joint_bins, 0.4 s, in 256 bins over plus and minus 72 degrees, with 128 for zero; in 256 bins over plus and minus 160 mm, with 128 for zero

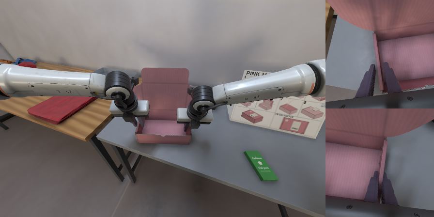R joints 112 28 -122 108 -99 61 -96, 506 -122 811, 34 -2 -94, -4 -100 0, 8. L joints 107 33 -107 110 -99 72 -103, 499 111 856, 34 -2 -94, -4 -100 1, 24. Torso joints 259. Base. Head 0 40. Camera 154 0 1237, 77 0 -64, 0 -100 0

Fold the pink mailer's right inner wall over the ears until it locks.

128 128 128 128 128 128 128 1 123 120 143 102 155 127 106 0 128 128 128 128 128 128
